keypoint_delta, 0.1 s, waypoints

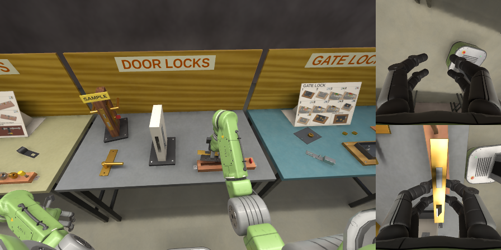R 132 632 420, -3 100 7, -3 7 -100, 7, tips 19 -10 145, 18 13 146, -18 12 146, -18 -11 145. L -552 785 138, 12 99 -6, 95 -9 29, 42, tips 18 29 147, 18 -29 147, -18 -29 147, -18 29 147. Base. Head -3 45. Camera 761, 0 71 71, 100 0 0

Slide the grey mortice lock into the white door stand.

R464489460486487541478493558t500539469i500447451m500448452r500550454 L500500499496500500504499503t500500500i500500500m500500500r500500500 B500500500 E504500
